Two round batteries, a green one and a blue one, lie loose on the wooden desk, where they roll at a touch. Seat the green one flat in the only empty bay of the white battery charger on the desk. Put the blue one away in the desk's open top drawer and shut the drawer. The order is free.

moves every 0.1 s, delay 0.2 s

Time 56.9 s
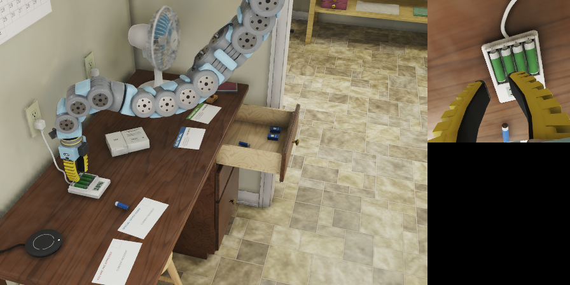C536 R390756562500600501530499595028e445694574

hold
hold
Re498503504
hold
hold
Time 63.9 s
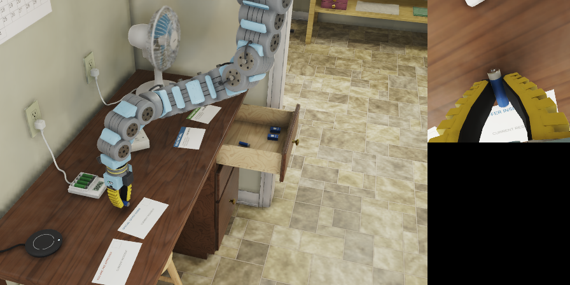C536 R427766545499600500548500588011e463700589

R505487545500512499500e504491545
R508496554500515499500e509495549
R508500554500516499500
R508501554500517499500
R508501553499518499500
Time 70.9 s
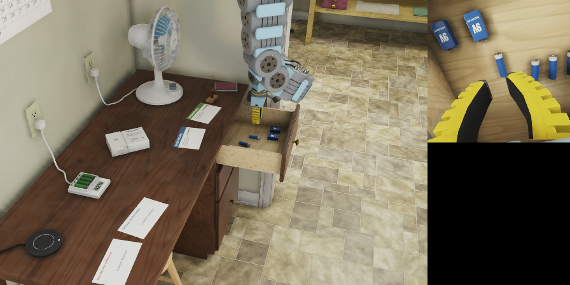C536 R551786698500600502472501404023e576710647

R541489479501501508493
R547497475501501509500
R548501474502500509495
R546503475502500508500e521500462
R543503476502500508493e514509466
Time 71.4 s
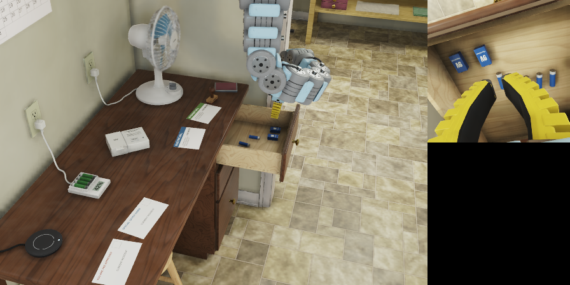C536 R572779687486599504471500404007e593703629

R540503479502500508500e508516471
R537505480502500507500e506515478
R526514487502500504500
R514525492501500502500
R502529497
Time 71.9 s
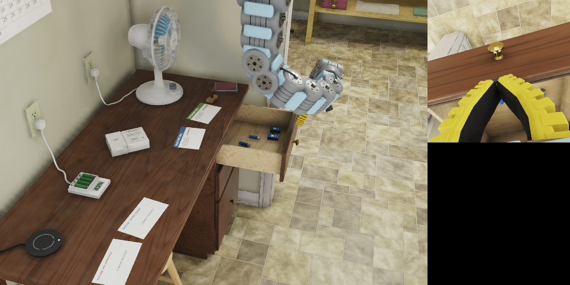C536 R593782676472596509471500404000e598710615

R495526501
R487517503
R481506505
R475501509501500502500
R469501510502500506500
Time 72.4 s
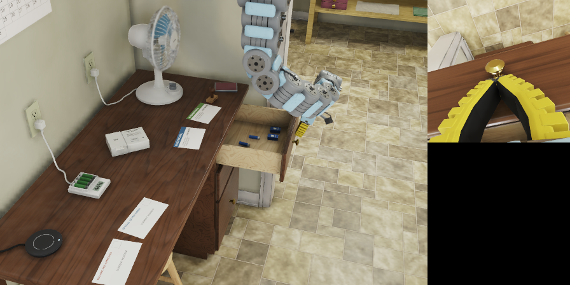C536 R589794676472596508471500404000e594716617

R457501514503500510500
R450502516504500512500
R447502517504500514500
R446502517504500514500
R446502517504500514500
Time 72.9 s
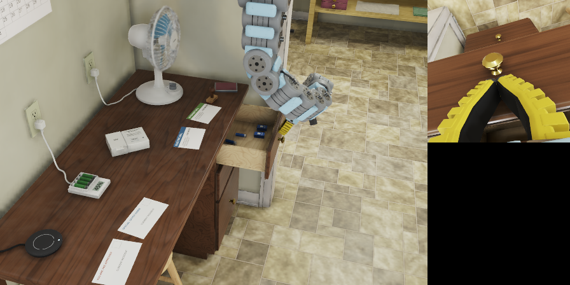C536 R569794682455589513471500404000e588723619

R447502517504500514500
R447501517504500513500
R447501517504500513500
R448501517504500513500
R451501516504500512500
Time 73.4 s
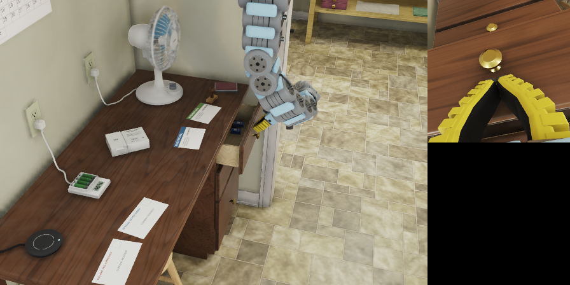C536 R542795690435574519471500404000e577732623

R461501512503500509500
R473500509502500506500
R483500506
R488500504
R489500504
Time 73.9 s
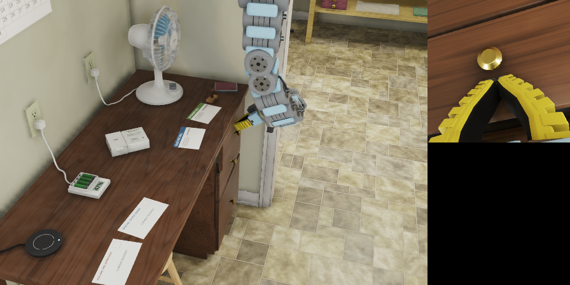C536 R526796695425563523471500404000e568737626

R489500504
R489500504
R489500504
R488500504500500501500
hold
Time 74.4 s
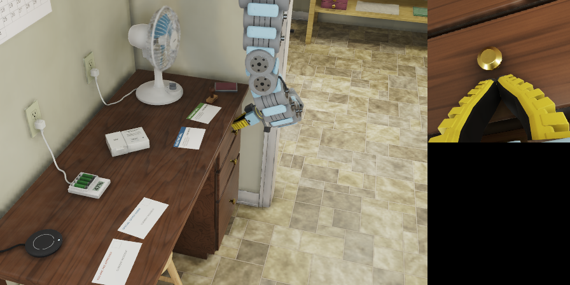C536 R524796695425563523471500404000e567737627

hold
R496497502500500499526
R505495499499500497530
R518490495498500495500
R531487491498500493534
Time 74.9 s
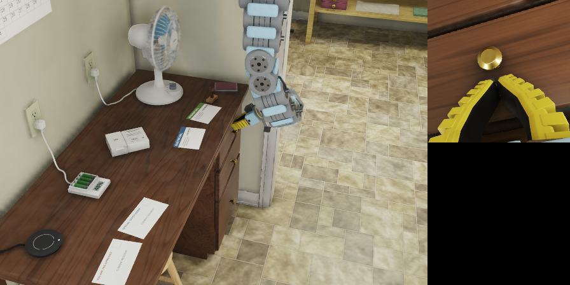C536 R524795695426564522471500404019e568737626

R537482490497500492500
R535478490497500491511
R528482492497500492500
R518488495498499494500
R509494498
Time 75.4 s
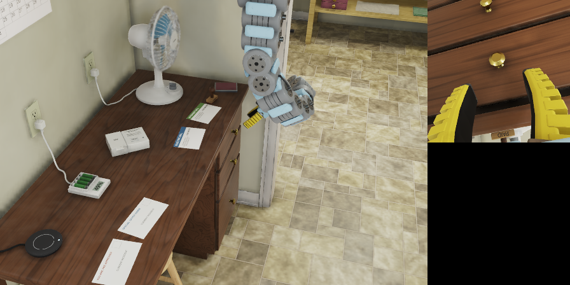C536 R541785690438576519471500404061e578728621

hold
hold
hold
hold
hold
